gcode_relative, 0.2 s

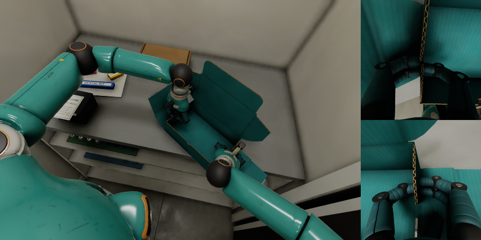R 534 -101 17, 72 6 -69, 0 -100 -8, 0, tips 0 -10 129, 12 5 129, -12 5 132. L 494 148 36, -1 1 -100, -7 -100 -1, 0, tips 0 10 129, 12 -5 130, -12 -5 130. Base. Camera 156 -113 667, 45 32 -83, 66 -75 7

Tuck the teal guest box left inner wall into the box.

T1 M100 (index) 0.0 1.0 0.9
T2 G91 G1 X0.0 Y0.0 Z0.0 A0.0 B0.0 C0.0 S0.5
